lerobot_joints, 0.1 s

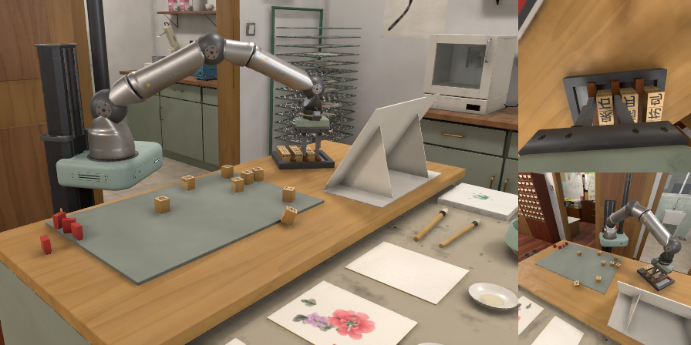R joints -13 55 12 62 -11 64 -86, 675 216 48, 0 -1 -100, -94 -35 0, 35. Torso joints 511. Base. Camera 835 -1341 468, -21 93 -30, 98 22 1
{"j1.pos": -13.0, "j2.pos": 55.4, "j3.pos": 11.9, "j4.pos": 61.7, "j5.pos": -11.3, "j6.pos": 64.1, "j7.pos": -85.7, "grip.pos": 32, "t1.pos": 511.0, "forward.pos": 0.0, "left.pos": 0.0, "turn_left.pos": 0.0}

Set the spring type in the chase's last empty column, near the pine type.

{"j1.pos": -13.0, "j2.pos": 54.7, "j3.pos": 12.0, "j4.pos": 61.5, "j5.pos": -11.2, "j6.pos": 65.0, "j7.pos": -85.8, "grip.pos": 32, "t1.pos": 511.1, "forward.pos": 0.0, "left.pos": 0.0, "turn_left.pos": 0.0}
